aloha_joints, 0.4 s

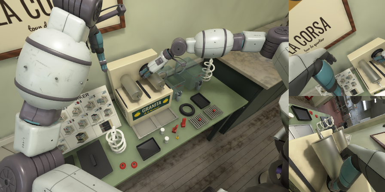R joints 119 51 -101 99 103 -33 -67, 819 -133 258, 57 5 -82, -9 100 0, 76, tips 23 10 153, 30 106 154, 6 107 154. L joints 105 37 -38 109 56 -115 47, 721 179 548, 0 0 -100, -100 0 0, 119, tips 21 14 152, 30 -130 154, 6 -130 154. Torso joints 435. Base. Camera 214 277 869, 56 -34 -75, -54 -84 -2
[1.824, 0.640, -0.664, 1.909, 0.985, -2.001, 0.820, 1.00, 0.021, 0.014, 0.152, 0.030, -0.130, 0.154, 0.006, -0.130, 0.154, 2.084, 0.882, -1.754, 1.724, 1.801, -0.578, -1.165, 0.64, 0.023, 0.010, 0.153, 0.030, 0.106, 0.154, 0.006, 0.107, 0.154, 0.435, 0.000, 0.000, 0.000]

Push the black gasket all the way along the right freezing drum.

[1.859, 0.668, -0.741, 1.940, 1.058, -1.923, 0.837, 0.94, 0.021, 0.004, 0.154, 0.030, -0.122, 0.156, 0.006, -0.125, 0.154, 2.135, 0.913, -1.774, 1.788, 1.782, -0.582, -1.115, 0.70, 0.019, 0.005, 0.153, 0.030, 0.109, 0.154, 0.006, 0.109, 0.154, 0.433, 0.000, 0.000, 0.000]
